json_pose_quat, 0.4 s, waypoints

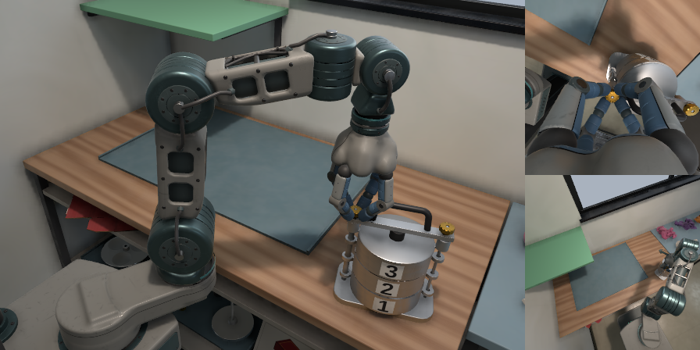R 396 -319 189, 0 -1 -100, -27 -96 0, 16, tips 0 -17 156, 17 0 157, 0 18 156, -19 0 156. Base. Camera -223 -524 667, 70 46 -55, 56 -83 2
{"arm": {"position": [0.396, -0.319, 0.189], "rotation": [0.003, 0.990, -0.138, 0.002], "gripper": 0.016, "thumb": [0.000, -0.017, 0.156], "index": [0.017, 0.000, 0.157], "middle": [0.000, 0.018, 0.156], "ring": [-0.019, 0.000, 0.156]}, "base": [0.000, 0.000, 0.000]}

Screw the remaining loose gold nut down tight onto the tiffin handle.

{"arm": {"position": [0.394, -0.320, 0.178], "rotation": [-0.001, 0.973, -0.232, 0.000], "gripper": 0.002, "thumb": [0.000, 0.009, 0.139], "index": [-0.023, 0.000, 0.126], "middle": [0.000, -0.020, 0.127], "ring": [0.022, 0.000, 0.126]}}
